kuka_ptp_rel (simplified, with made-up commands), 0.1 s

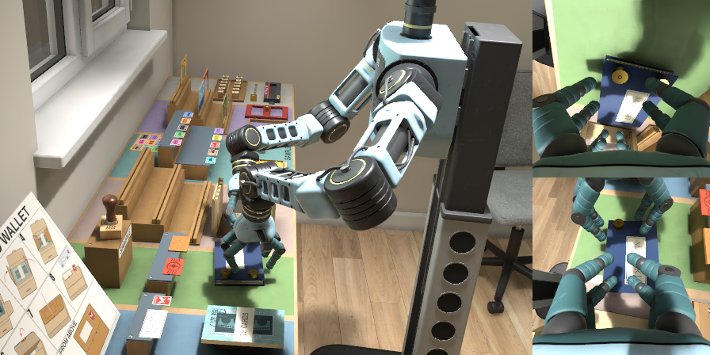R joints 30 6 -54 84 64 -70 34, 380 142 66, -18 68 -71, 97 25 0, 15, tips 18 -17 132, 19 15 131, -19 16 131, -19 -14 131. L joints 42 71 -75 124 62 -63 -101, 356 233 40, 7 -16 -98, 91 42 0, 60, tips 19 38 124, 19 -39 124, -19 -39 124, -19 39 124. Torso joints 711. Base. Camera 208 1393 795, 10 -90 -42, -99 -13 6

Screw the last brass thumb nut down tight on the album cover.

R: PTP_REL {A1 0.91, A2 0.95, A3 1.11, A4 2.71, A5 0.80, A6 -2.20, A7 1.82}
R: GRIP(49.5)
L: PTP_REL {A1 1.23, A2 1.23, A3 1.24, A4 0.80, A5 2.37, A6 -1.32, A7 -0.93}
L: GRIP(67.2)
L: SET_thumb({thumb_x -0.1, thumb_y 1.7, thumb_z 0.5})
